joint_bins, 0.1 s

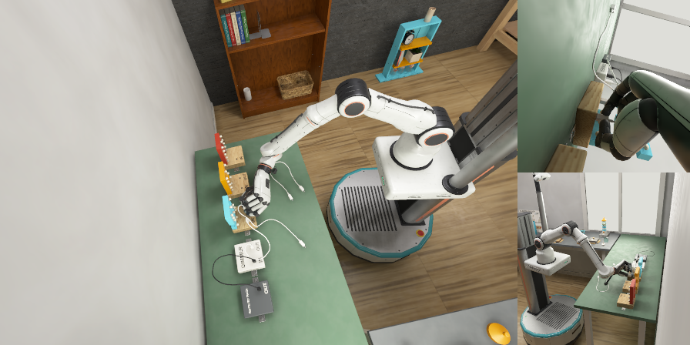R joints 1 56 84 -60 -78 -8, 802 222 832, 80 46 -38, -46 88 12, 0, tips 22 53 153, 26 79 156, 9 64 89, -14 61 80, -31 59 72. Torso joints 478. Base. Camera 600 609 1818, 12 -50 -86, -99 -2 -12

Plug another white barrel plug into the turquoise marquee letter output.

128 128 128 128 128 128 0 128 128 128 128 128 128 128 128 128 128 128 128 128 128 128 128 128 128 128
